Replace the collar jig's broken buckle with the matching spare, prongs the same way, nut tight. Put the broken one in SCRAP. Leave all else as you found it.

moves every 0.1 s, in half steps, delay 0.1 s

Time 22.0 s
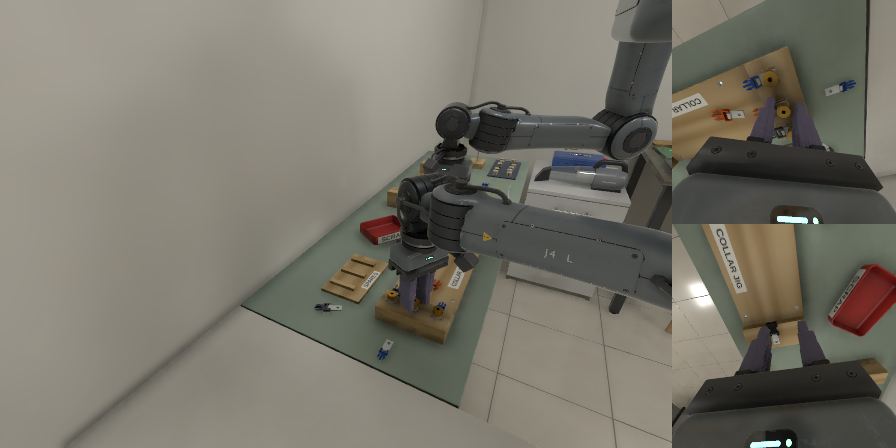C528 R561591432500600500415500552038e649545430 L532607371500600500404500473027e584544299

L499500502500608500500e500506526
L500500500500608500500
L500500500500608500500
L500500500500608500500
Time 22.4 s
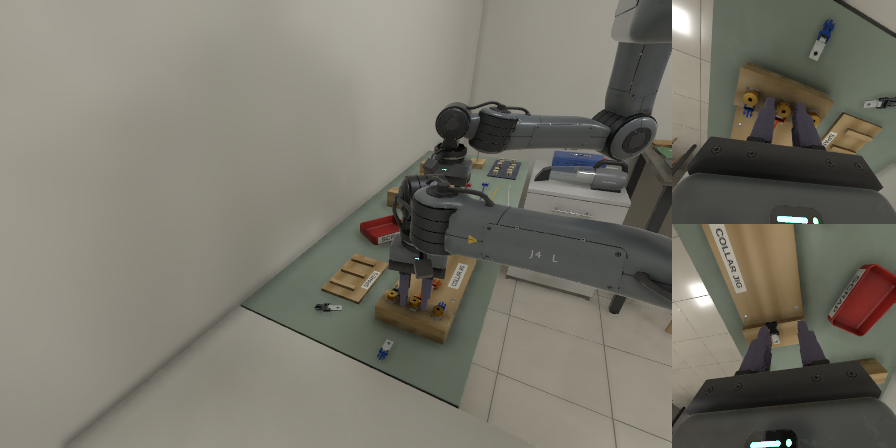C528 R561591432500600500415500552038e649545430 L531607371500600500416500554027e583545303

L502500501500608500500
L502500501500608500500
L500500500500608500500e497502519
L500500500500608500500e501500510
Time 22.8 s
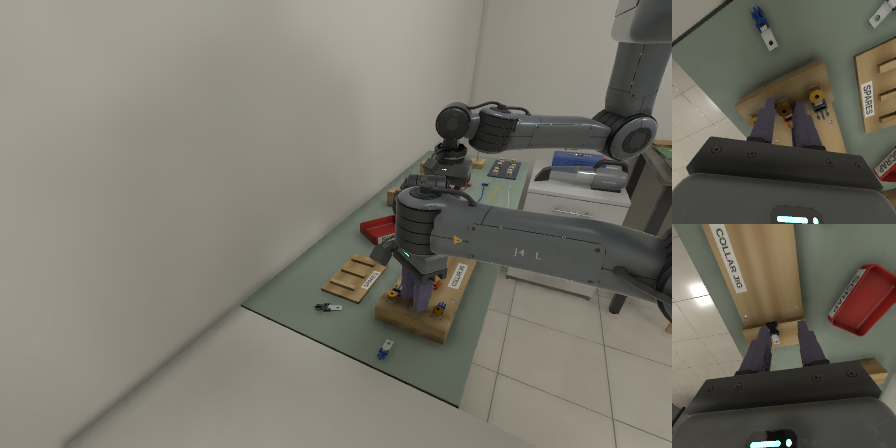C528 R561591432500600500415500552038e649545430 L531607371500600500483500599027e582546308

L501500498500610500500e502500501
L500500500500602500500e502500501
L500500500500562500500
L500500500500520500500
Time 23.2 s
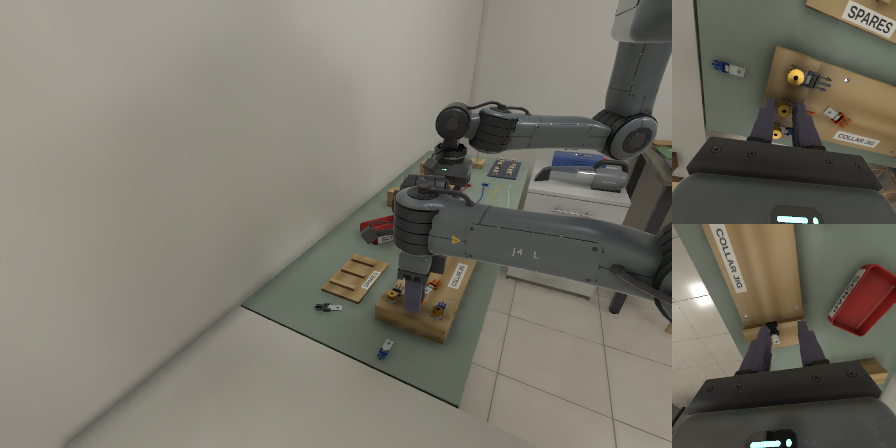C528 R561591432500600500415500552038e649545430 L532607371500600500549500587027e582546309

hold
L500500500500500500473
hold
hold
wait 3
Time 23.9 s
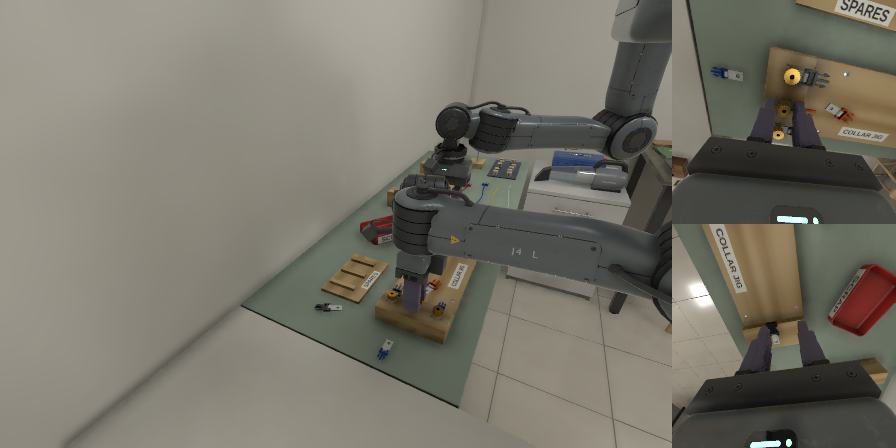C528 R561591432500600500415500552038e649545430 L531607371500600500551500586020e582546309

hold
hold
L500500500500492500500
L500500500500452500500
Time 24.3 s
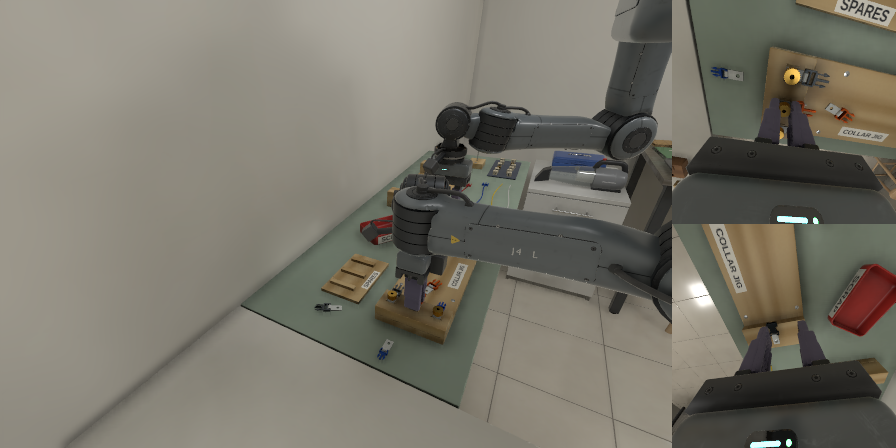C528 R561591432500600500415500552038e649545430 L532607371500600500550500587016e582546309

L500500500500412500500
L500500500500396500500
L500500500500392500500
L500500500500390500500
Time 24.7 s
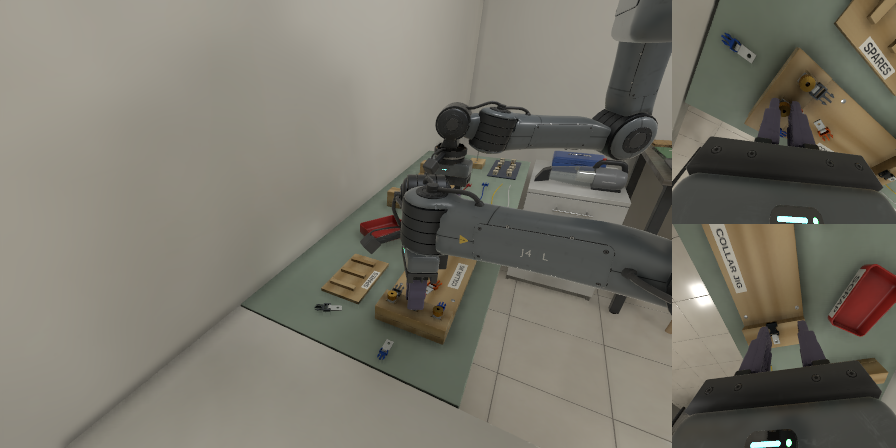C528 R561591432500600500415500552038e649545430 L532607371500600500487500599016e583545303

L500500500500390500500
L500500500501392498500
L500500500501392498500
L500500500500392500500
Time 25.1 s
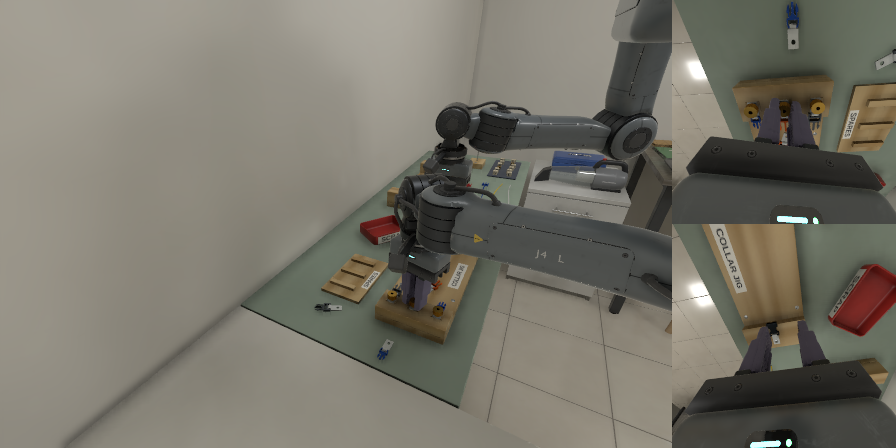C528 R561591432500600500415500552038e649545430 L532607371500600500417500556016e584544299

L500500500498392499500
L500500500498392499500
L500500500500392500500
L500500500500392500500
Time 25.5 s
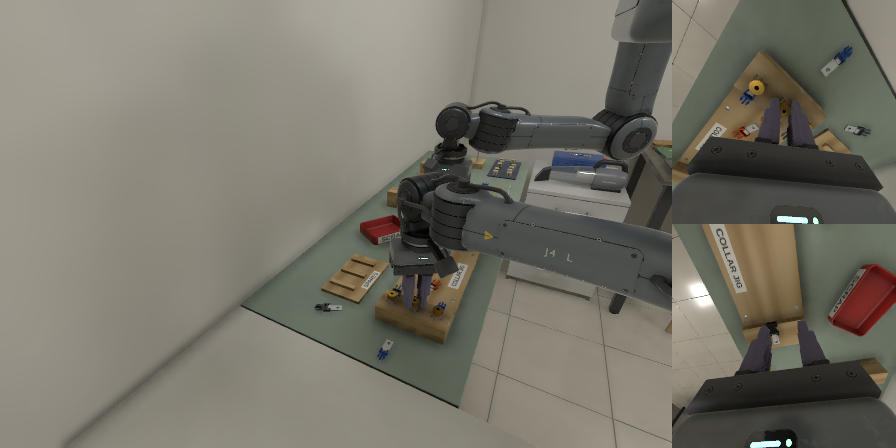C528 R561591432500600500415500552038e649545430 L531607371500600500403500476016e583543296

L500500500500392500500
L500500500500392500500
L500500500500392500500
L500500500500392500500
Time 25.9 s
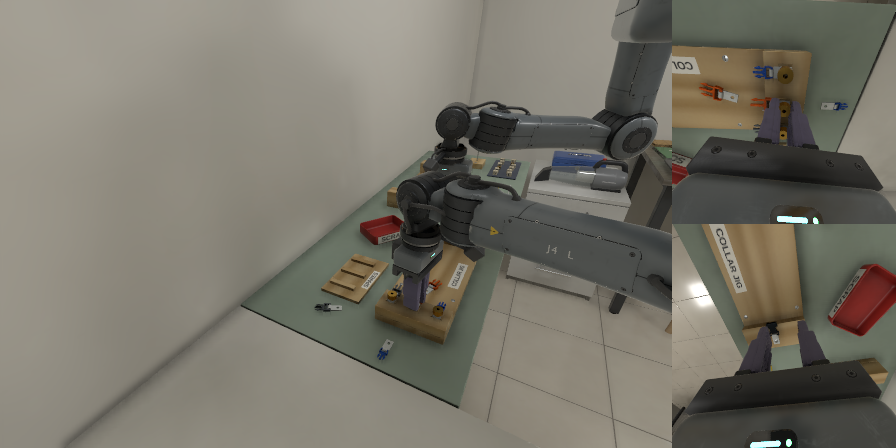C528 R561591432500600500415500552038e649545430 L531607371500600500453500412016e580544296

L500500500500392500500
L500500500500392500500
L500500500500392500500
L500500500500392500500
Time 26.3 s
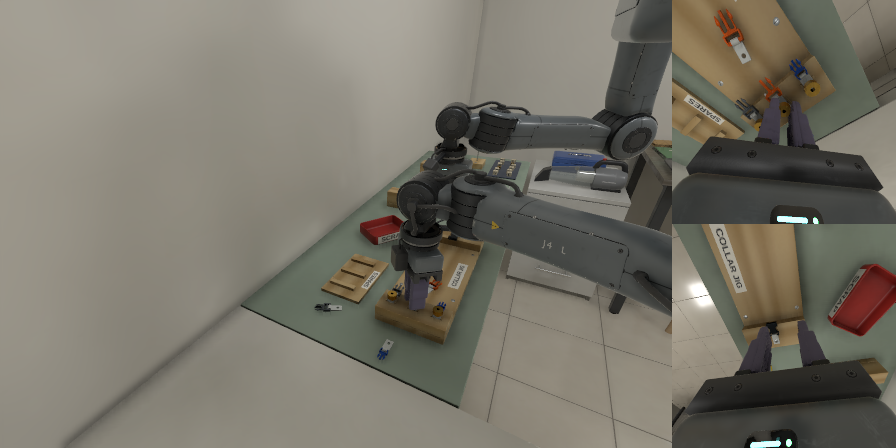C528 R561591432500600500415500552038e649545430 L531607371500600500534500406016e577544296

L500500500500390500500
L500500500500390500500
L500500500500392500500
L500500500500392500500
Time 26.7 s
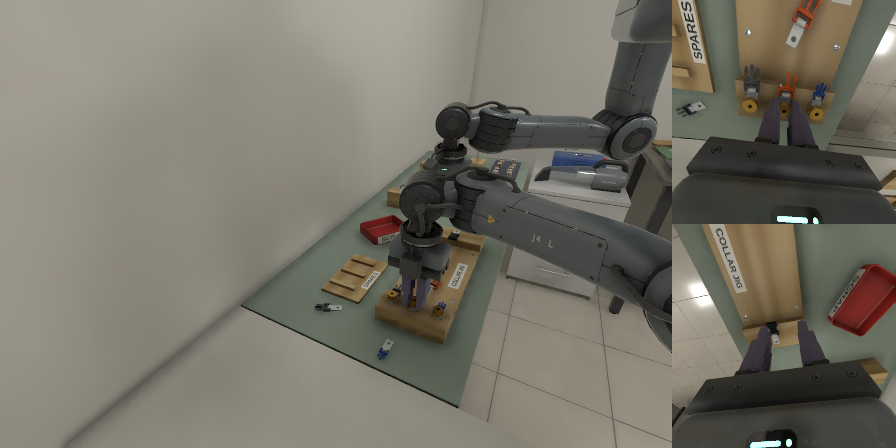C528 R561591432500600500415500552038e649545430 L531607371500600500593500463016e573545299

L500500500500392500500
L500500500500392500500e495502508
L500500500500392500500e506500502
L500500500500392500500
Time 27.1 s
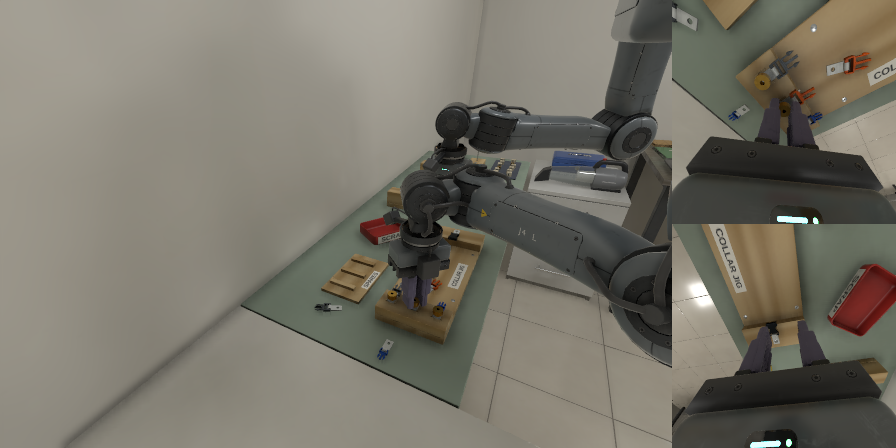C528 R561591432500600500415500552038e649545430 L531607371500600500590500543016e571545301

L500500500500398500511e496502502
L500500500500438500500
L500500500500478500500
hold
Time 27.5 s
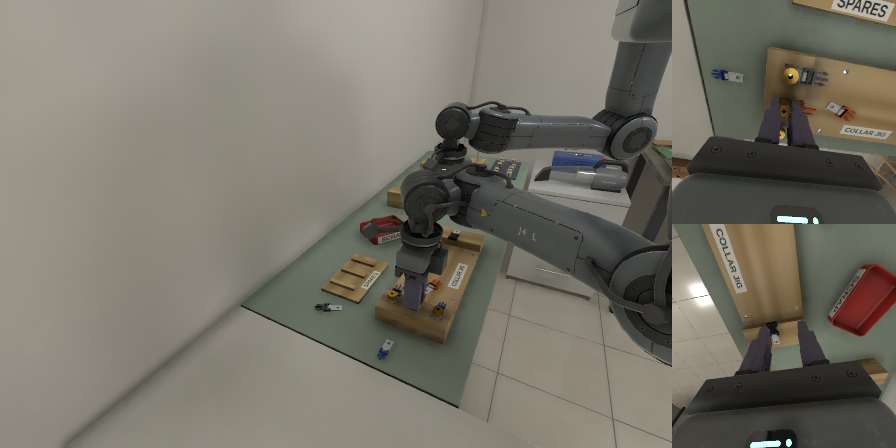C528 R561591432500600500415500552038e649545430 L531607371500600500551500586017e570546301

hold
hold
hold
hold
L500500500500548500500
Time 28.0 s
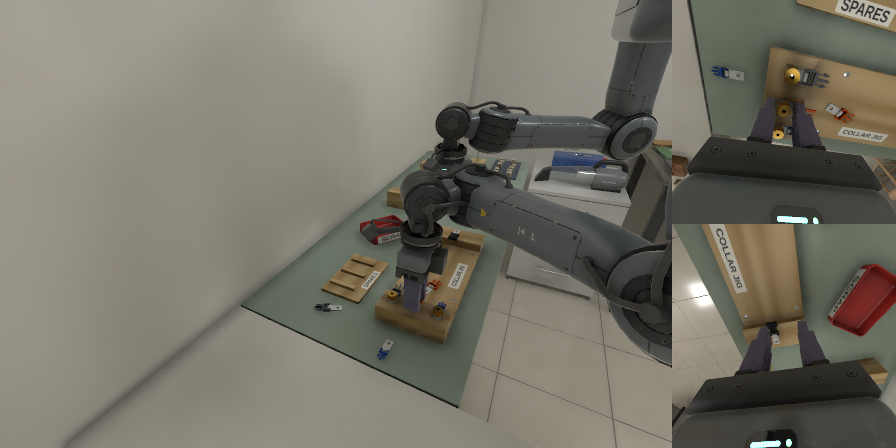C528 R561591432500600500415500552038e649545430 L531607371500600500550500586027e570546301

L500500500500594500500
L501500498500606500500
L500500500502608501500
L500500500503608499500
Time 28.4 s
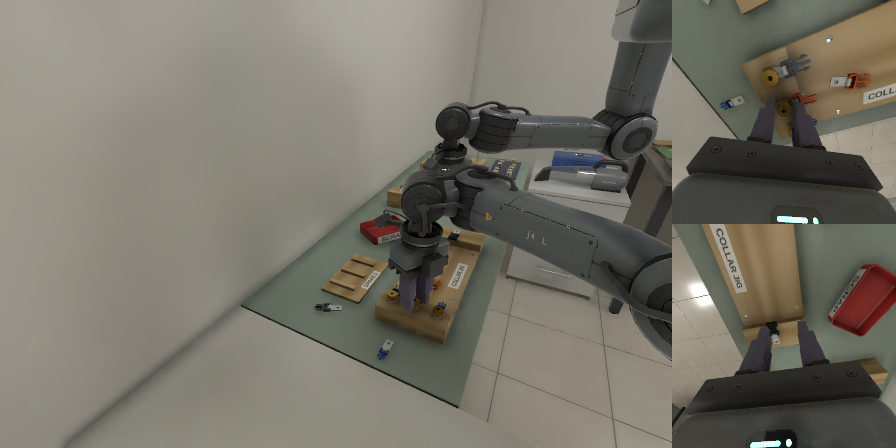C528 R561591432500600500415500552038e649545430 L531607371500600500596500527027e574545298

L500500500501608498500
L500500500500608500500
L500500500500608500500
L500500500502608501500
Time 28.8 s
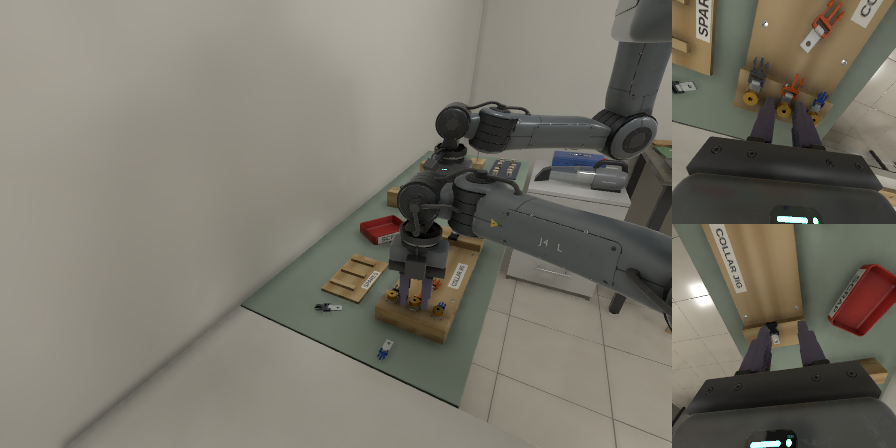C528 R561591432500600500415500552038e649545430 L531607371500600499584499446027e578544296

L500498500502608501500
L500500500500608500500
L499500502500608500500
L500500500500608500500
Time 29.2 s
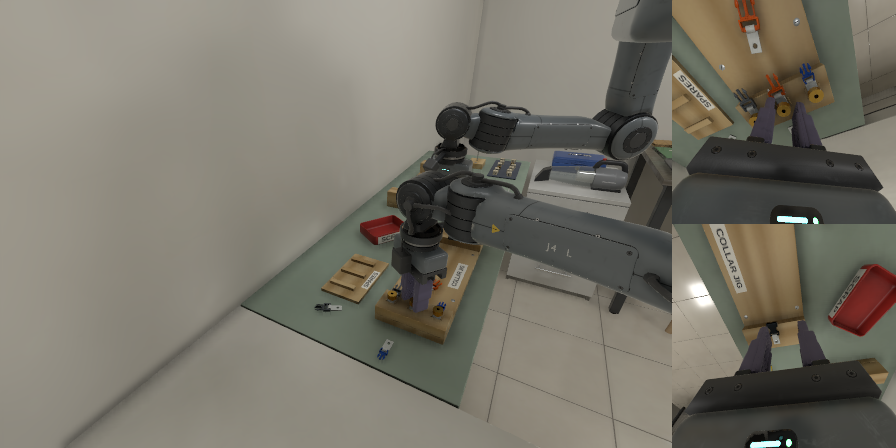C528 R561591432500600500415500552038e649545430 L531607371500600500517500401027e581543296

L501500498500608500500
L500500500500608500500
L501500503500608500500
L500500500500608500500
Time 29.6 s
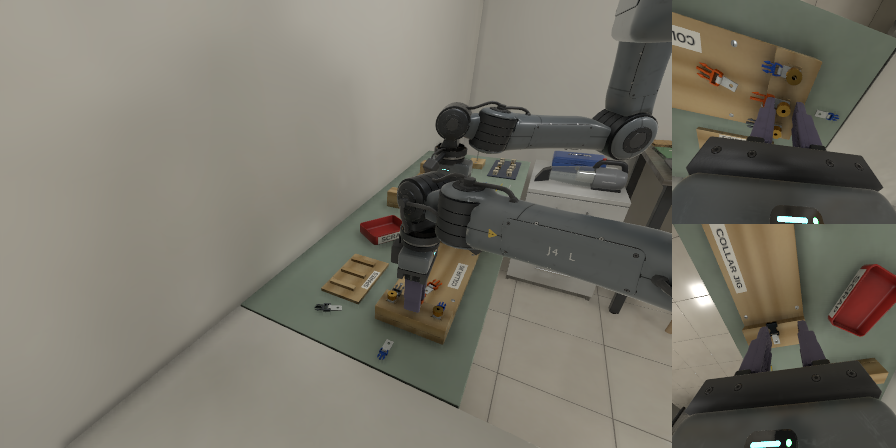C528 R561591432500600500415500552038e649545430 L532607371500600500438500421027e583543297

L500500500500608500500
L500500500500608500500
L499500502500610500500
L500500500500610500500
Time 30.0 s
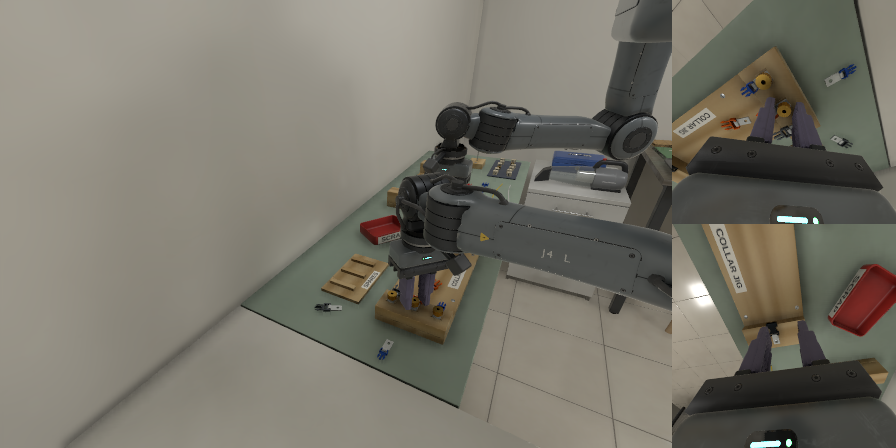C528 R561591432500600500415500552038e649545430 L531607371500600500400500494027e583544299

L500500500500608500500e500506529
L500500500500608500500
L500500500500608500500
L500500500500608500500
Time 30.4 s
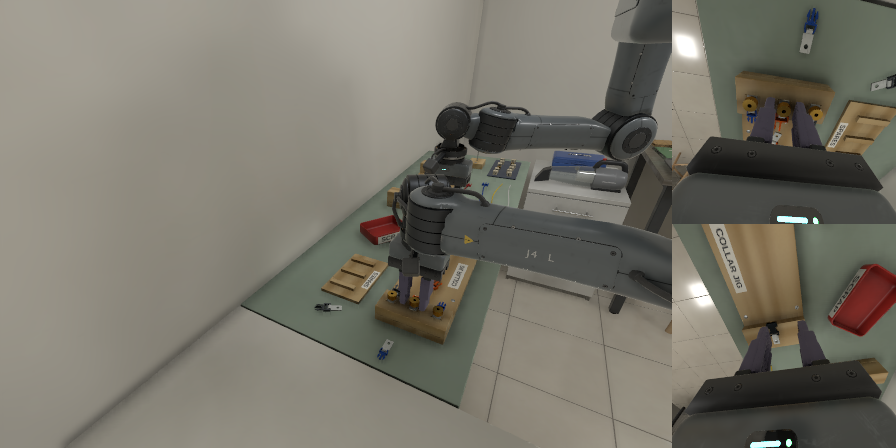C528 R561591432500600500415500552038e649545430 L531607371500600500429499570027e583545305

L500500500500608500500
L500500500500608500500e498502518
L500500500500608500500e501500506
L503500499500608500500e502500501
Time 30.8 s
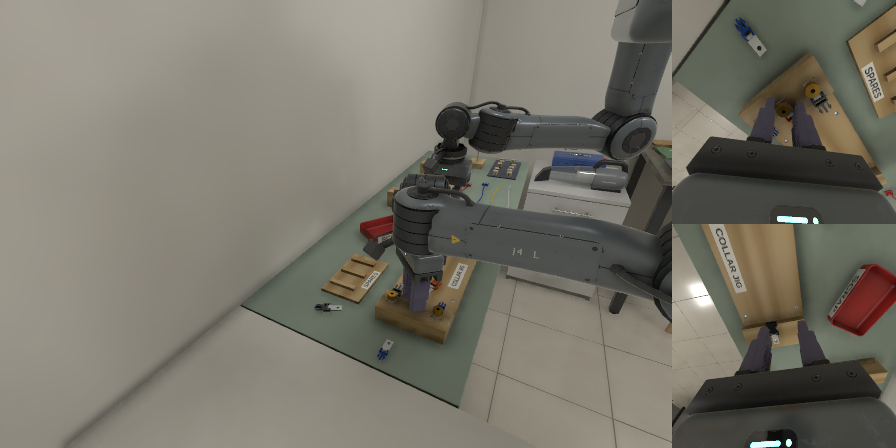C528 R561591432500600500415500552038e649545430 L531607371500600501504499600027e582545309

L502500501499600502500e500500500
L500500500499562502500
L498500499500522500500
hold
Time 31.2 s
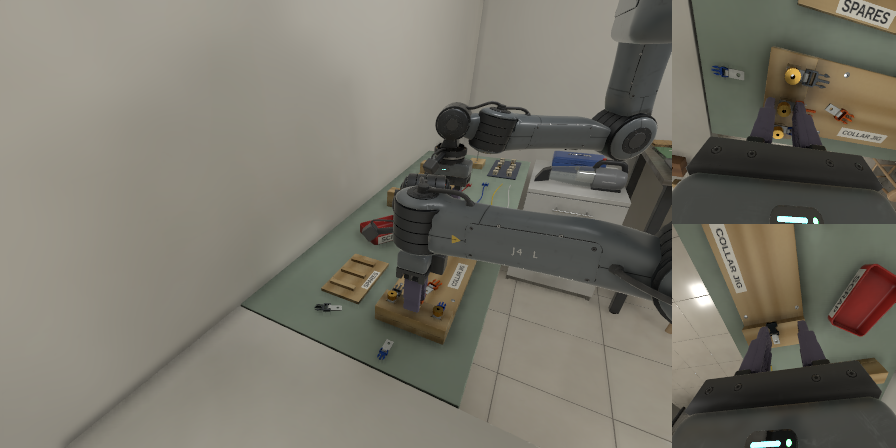C528 R561591432500600500415500552038e649545430 L531607371500600500551500586027e582546309

L502500501500500500473
hold
hold
hold
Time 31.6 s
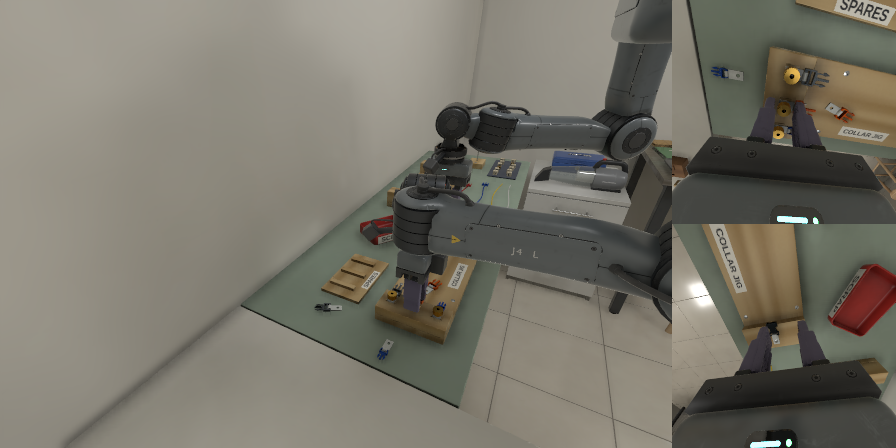C528 R561591432500600500415500552038e649545430 L532607371500600500551500586019e582546309

hold
hold
L500500500500492500500
L500500500500452500500
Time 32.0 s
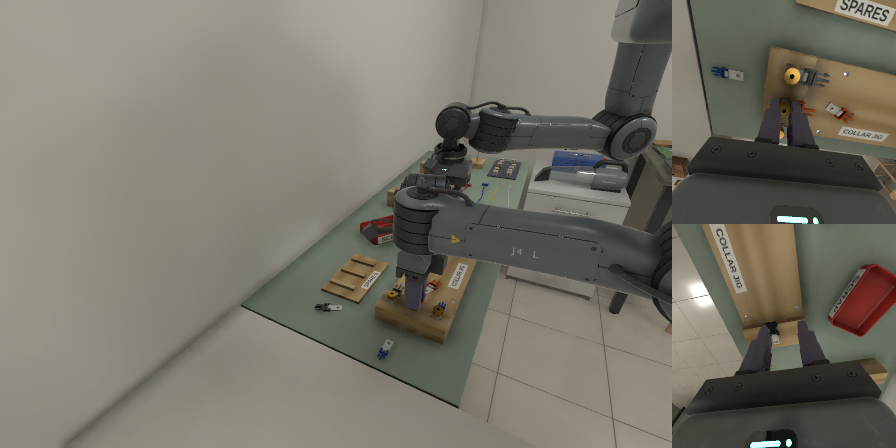C528 R561591432500600500415500552038e649545430 L532607371500600500549500587016e582546309

L500500500500412500500
L500500500500394500500
L500500500500392500500
L500500500501392498500
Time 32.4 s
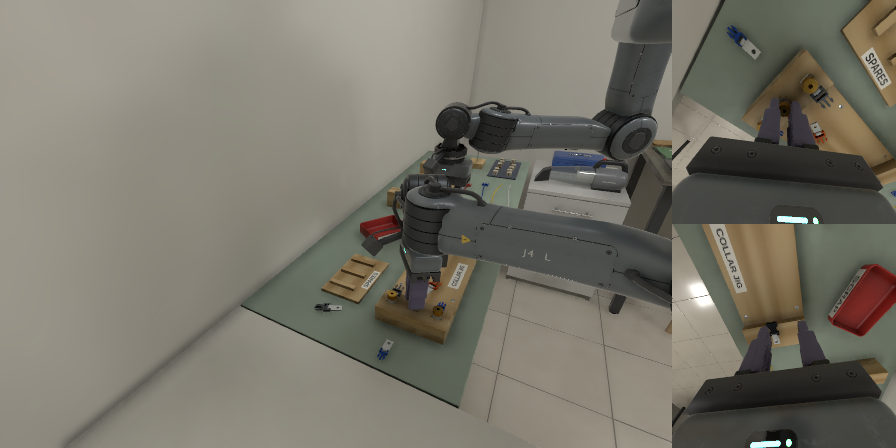C528 R561591432500600500415500552038e649545430 L532607371499600500476500597016e583545303

L500500500501392498500
L500500500500392500500
L500500500500390500500
L500500500500392500500
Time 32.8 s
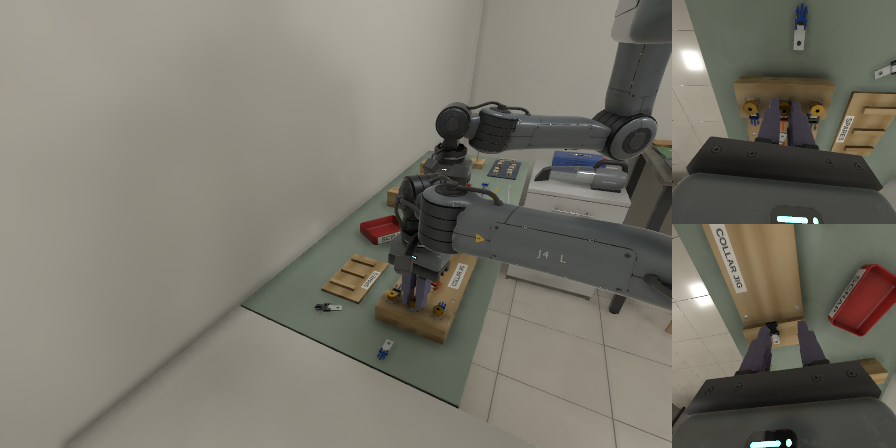C528 R561591432500600500415500552038e649545430 L532607371500600500412500547016e584544299

L500500500498392499500
L500500500501392498500
L500500500500392500500
L500500500500392500500
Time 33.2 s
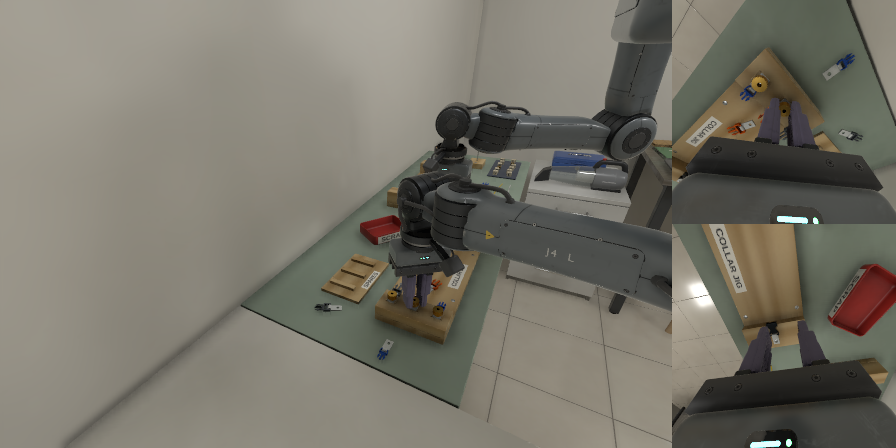C528 R561591432500600500415500552038e649545430 L531607371500600500406500466016e583544296

L501500498501392498500
L501500498501392498500
L501500498498392499500
L501500498498390499500
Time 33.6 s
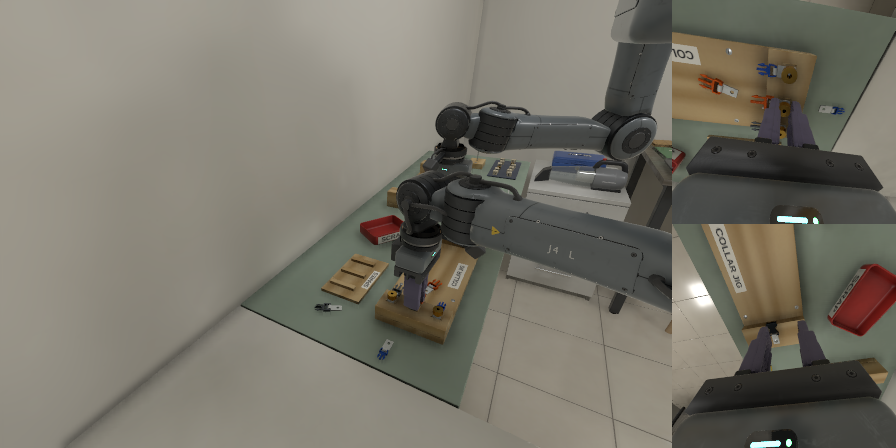C528 R561591432500600500415500552038e649545430 L531607371500600500462500408016e581544296

L501500498500390500500
L501500498500392500500
L500500500500392500500
L500500500500392500500
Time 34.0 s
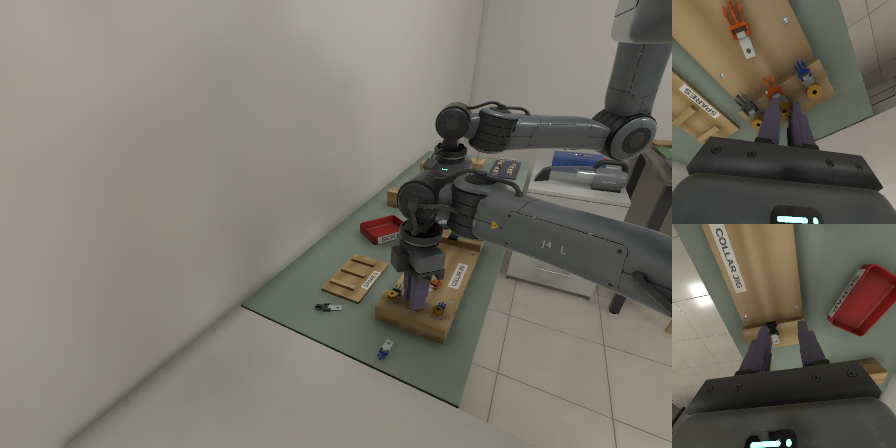C528 R561591432500600500415500552038e649545430 L531607371500600500544500410016e577544296

L500500500501392498500
L500500500500392500500
L500500500500392500500
L500500500500392500500
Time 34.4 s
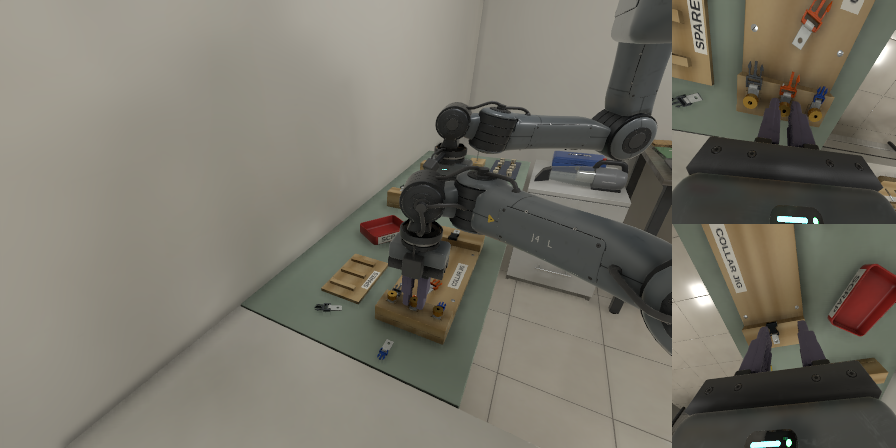C528 R561591432500600500415500552038e649545430 L531607371500600500596500472016e573545299

L500500500500392500500
L500500500500392500500e493502510
L500500500500392500500e501500506
L500500500500392500500e501500503
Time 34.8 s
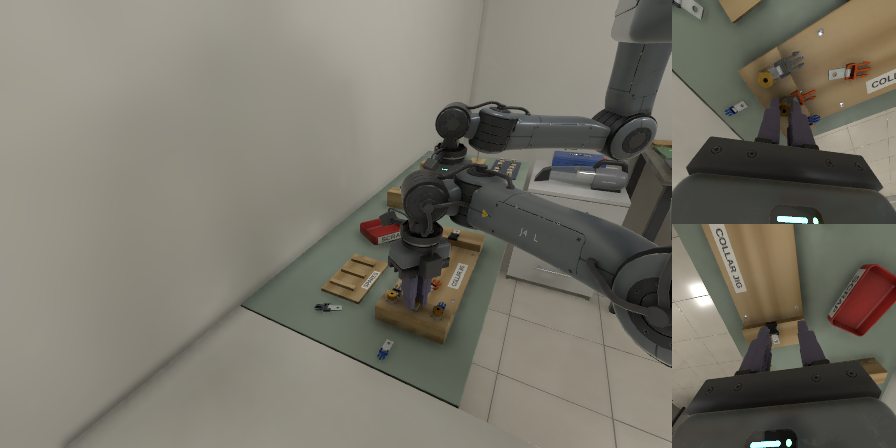C528 R561591432500600500415500552038e649545430 L531607371500600500585500553016e571545301

L500500500500398500511e497502501
L500500500500438500500
L500500500500480500500
hold
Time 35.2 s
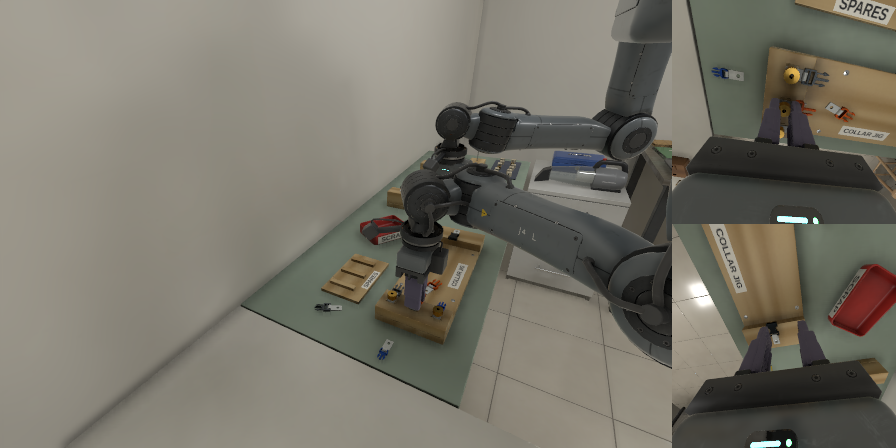C528 R561591432500600500415500552038e649545430 L531607371500600500550500586016e570546301

hold
hold
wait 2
L500500500500546500500
L500500500500592500500
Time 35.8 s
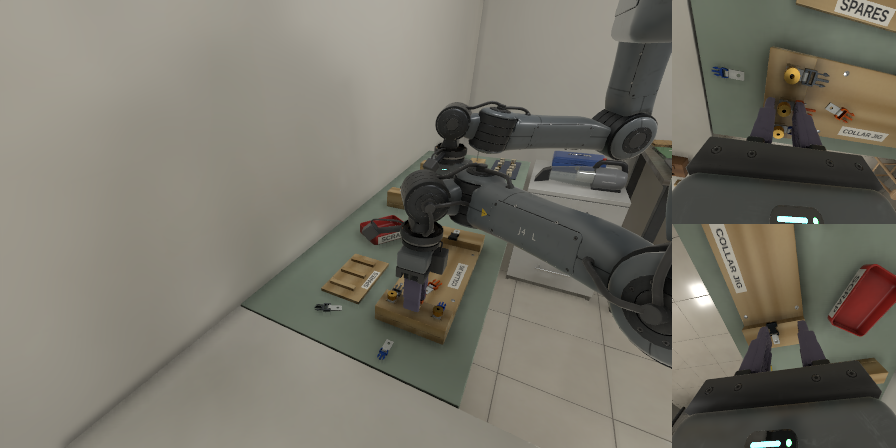C528 R561591432500600500415500552038e649545430 L531607371500600500555500584027e571545300

L501500498500608500500
L500500500500608500500
L500500500500608500500
L500500500501608498500
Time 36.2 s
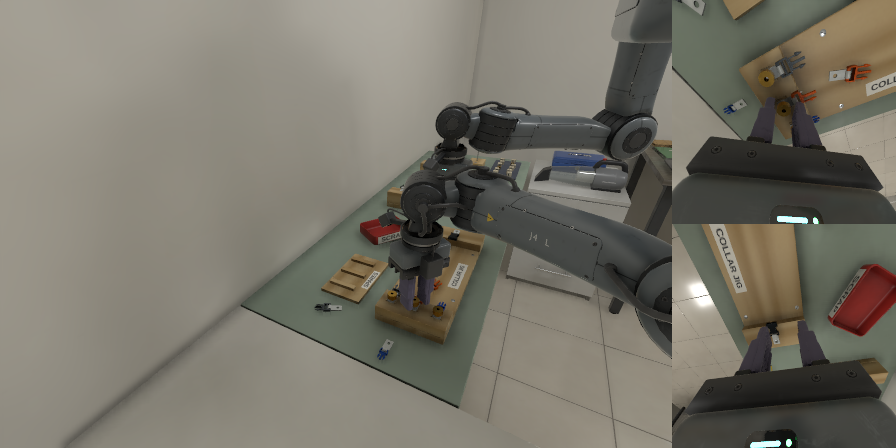C528 R561591432500600500415500552038e649545430 L532607371500600499599500517027e575545297

L500500500501608498500
L500500500502608501500
L500498500502608501500
L500498500500608500500
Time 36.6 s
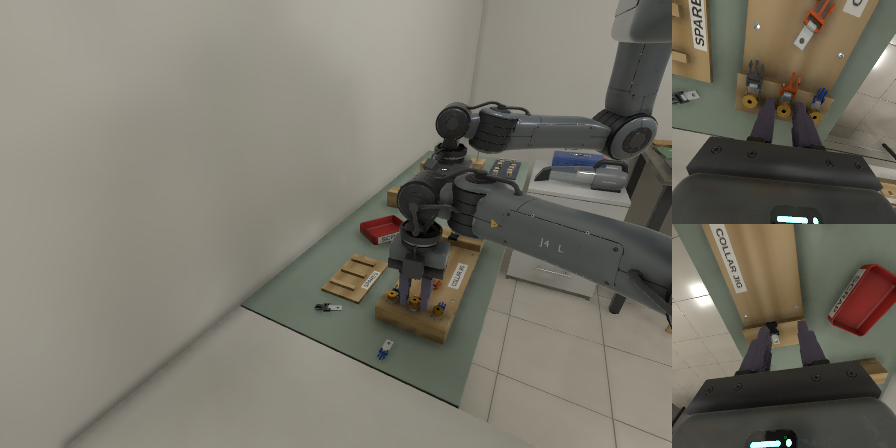C528 R561591432500600500415500552038e649545430 L532607371500600500578500438027e579544296

L499500502500608500500
L499500502500608500500
L500500500500608500500
L500500500500608500500
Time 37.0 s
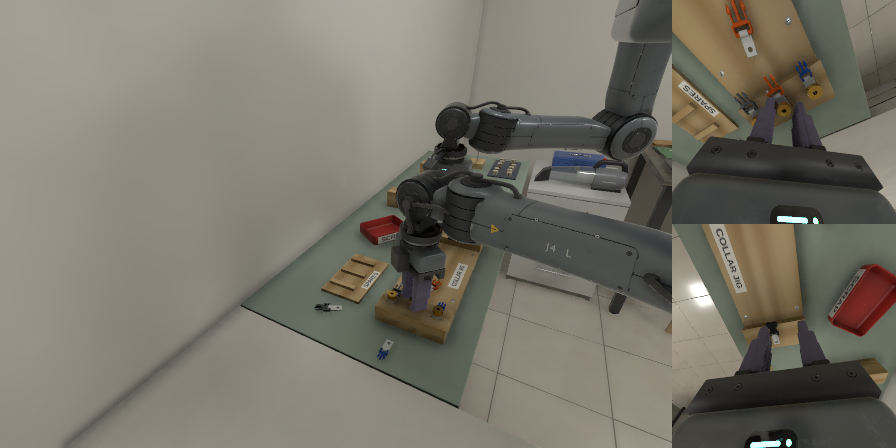C528 R561591432500600500415500552038e649545430 L531607371500600499506500400027e581543296

L500500500501608498500
L500500500501608498500
L502502501500608500500
L500500500500608500500
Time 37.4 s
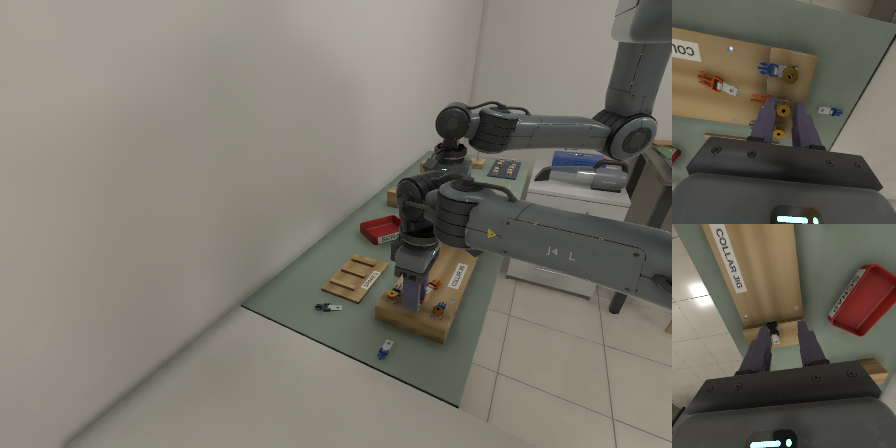C528 R561591432500600500415500552038e649545430 L532607371500600500430500428027e584544298

L498500499500608500500
L500500500500608500500
L501500503500610500500e499504523
L499500502500610500500
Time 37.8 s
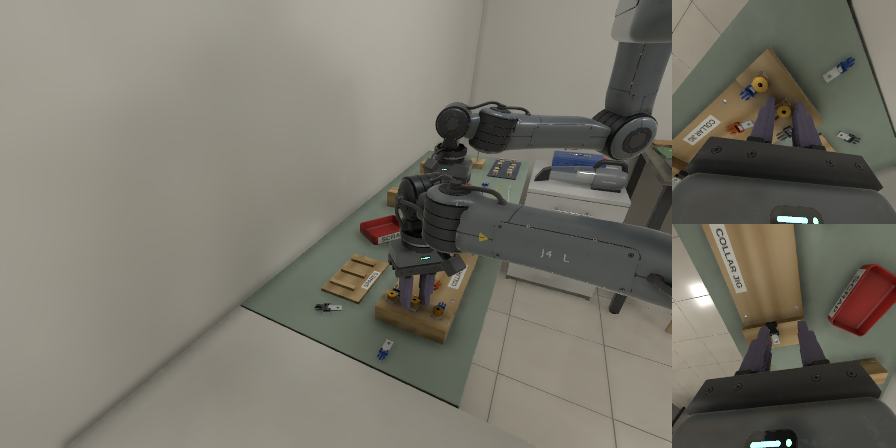C528 R561591432500600500415500552038e649545430 L532607371500600500400500504027e584544301

L500500500500608500500
L501500498500608500500
L500500500500608500500
L500500500500608500500
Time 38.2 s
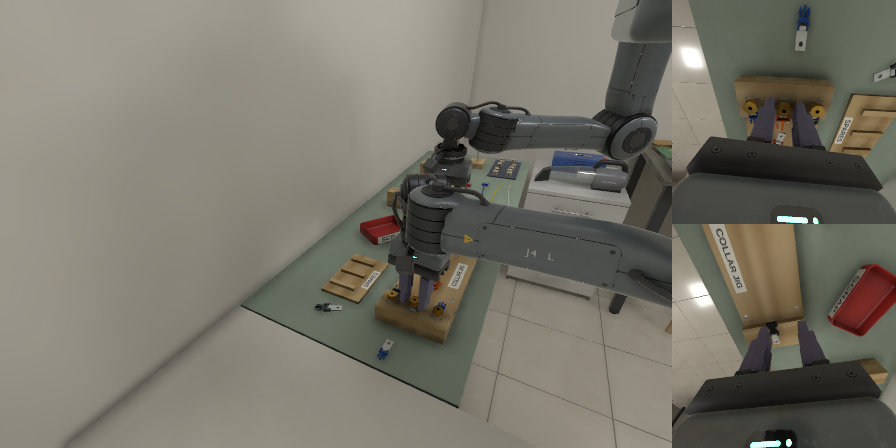C528 R561591432500600500415500552038e649545430 L531607371500600500437500577027e583545306

L500500500500608500500e499502523
L500500500500608500500e501502513
L500500500500608500500e502500504
L502500501500600500500e502500501
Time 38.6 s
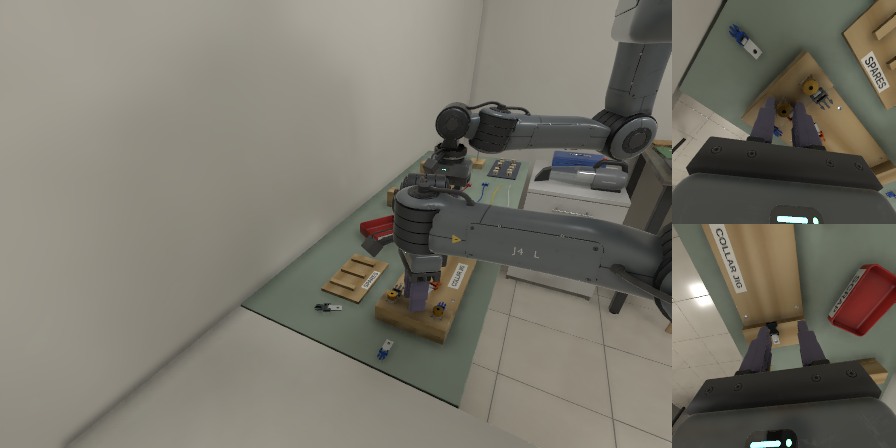C528 R561591432500600500415500552038e649545430 L531607371500600500515500599027e583546309

L502500501500562500500
L500500500500522500500
hold
L500500500500500500473
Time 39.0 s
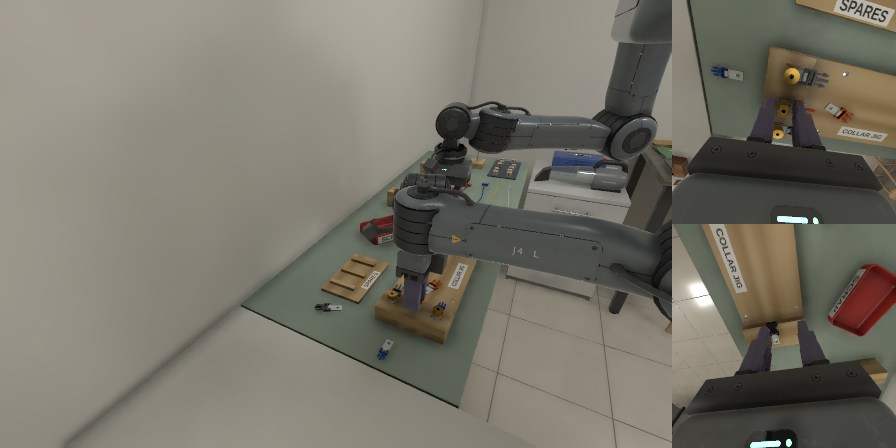C528 R561591432500600500415500552038e649545430 L531607371500600500551500586027e583546309

hold
hold
hold
hold
hold
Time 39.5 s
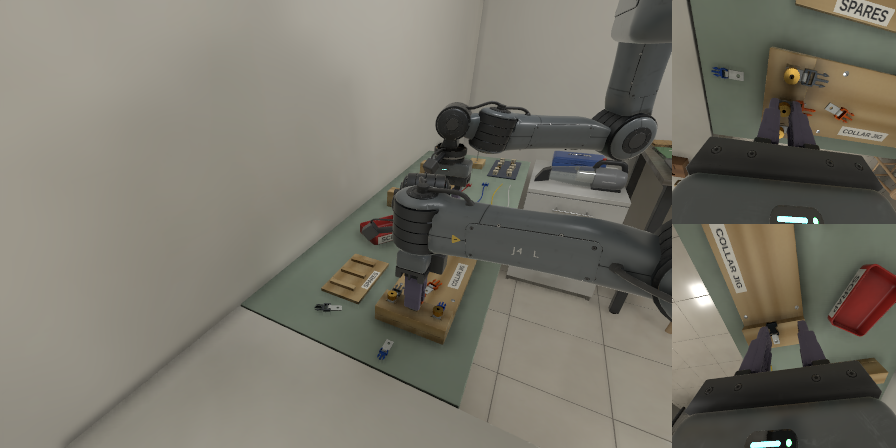C528 R561591432500600500415500552038e649545430 L531607371500600500551500586016e583546309

L500500500500492500500
L500500500500452500500
L500500500500412500500
L500500500500394500500
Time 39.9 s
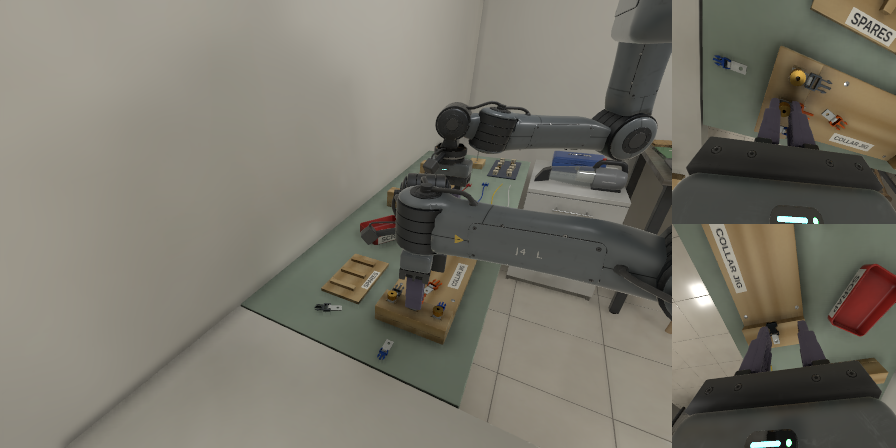C528 R561591432500600500415500552038e649545430 L531607371500600500518500598016e583545307

L500500500500392500500
L500500500501392498500
L500500500501390498500
L500500500500392500500
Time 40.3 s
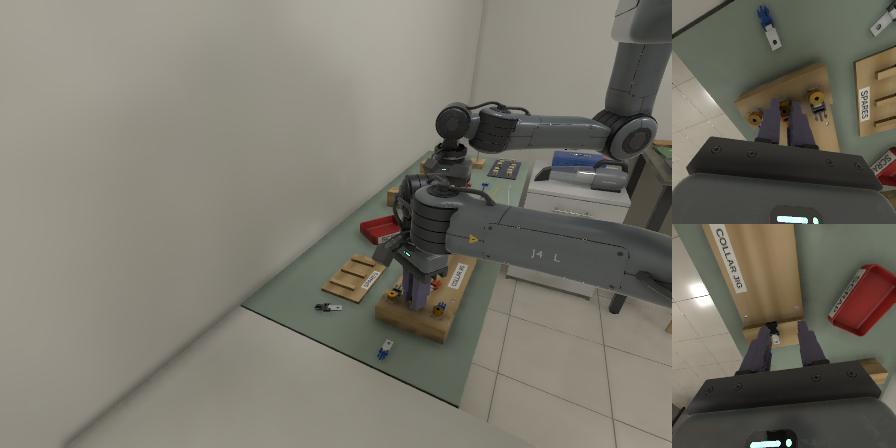C528 R561591432500600500415500552038e649545430 L531607371500600500438500579016e584544301

L500498500500392500500
L500498500498392499500
L500498500498392499500
L500498500500392500500
